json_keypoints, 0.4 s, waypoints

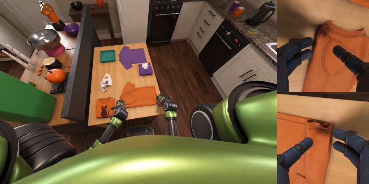R 365 -239 70, 23 0 -97, -96 -18 -23, 33, tips 0 -26 146, 12 25 147, -12 25 147. L 365 96 70, 23 0 -97, 96 14 23, 33, tips 0 26 146, 12 -24 147, -12 -25 147. Base. Camera 91 -9 892, 43 -6 -90, -15 -99 0
{"right": {"points": [337.2, -239.2, 186.7, 390.7, -234.6, 76.2, 339.8, -244.3, 64.0], "thumb": [0.0, -25.5, 145.7], "index": [11.5, 24.9, 146.7], "middle": [-11.5, 24.6, 146.8]}, "left": {"points": [337.7, 96.0, 186.8, 391.0, 99.8, 76.2, 339.8, 92.3, 64.0], "thumb": [0.0, 25.6, 145.7], "index": [11.5, -24.4, 146.7], "middle": [-11.5, -24.9, 146.5]}, "base": [0.0, 0.0, 0.000]}

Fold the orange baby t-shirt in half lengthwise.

{"right": {"points": [412.8, -239.9, 222.1, 449.9, -235.0, 105.0, 397.5, -244.7, 100.2], "thumb": [0.0, -24.6, 145.7], "index": [11.5, 24.0, 146.7], "middle": [-11.5, 23.6, 146.8]}, "left": {"points": [418.8, 89.0, 221.1, 456.6, 92.7, 104.1, 404.1, 85.3, 99.1], "thumb": [0.0, 24.6, 145.7], "index": [11.5, -23.4, 146.7], "middle": [-11.5, -23.9, 146.5]}, "base": [0.1, -0.1, 0.000]}
